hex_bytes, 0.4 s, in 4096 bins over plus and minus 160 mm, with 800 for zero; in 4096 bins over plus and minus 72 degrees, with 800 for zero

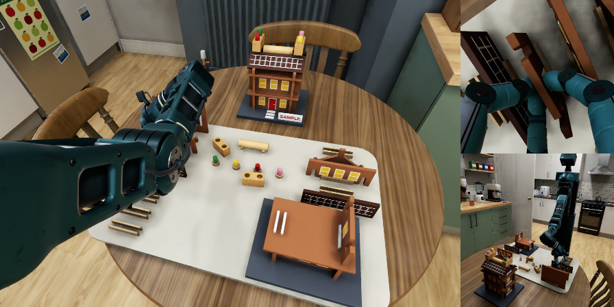R -216 524 508, -25 97 7, 94 22 25, 2, tips 0 -6 150, 13 8 153, -6 3 149. Base. Camera 588, -4 74 68, 100 5 0

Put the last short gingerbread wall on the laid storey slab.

8147E8789800800800BF38008197EC7EB7FB7E48177F17E4800800800
